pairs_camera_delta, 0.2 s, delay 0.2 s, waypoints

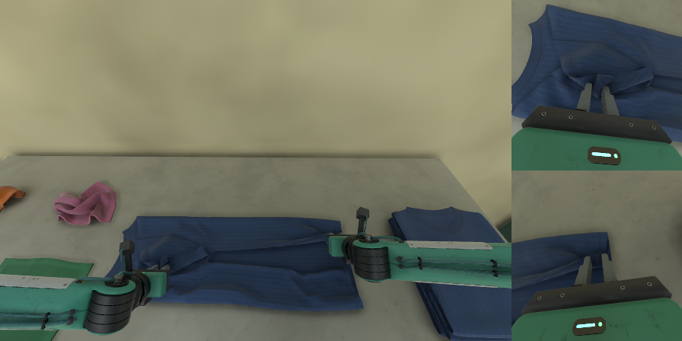R 250 204 700, 0 6 100, 100 0 0, 20. L -262 273 625, 1 13 99, 100 0 -1, 20. Base. Head 0 46. Camera 1475, 0 -70 -72

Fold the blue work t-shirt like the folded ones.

R: position x=+8 y=+3 z=-3 rotation rx=-0.9 ry=+0.1 rz=-0.1 grip=+24 | L: position x=-2 y=+4 z=-7 rotation rx=-5.2 ry=+0.4 rz=+0.3 grip=+24 | base forward=+0 left=+0 turn_left=+0.0
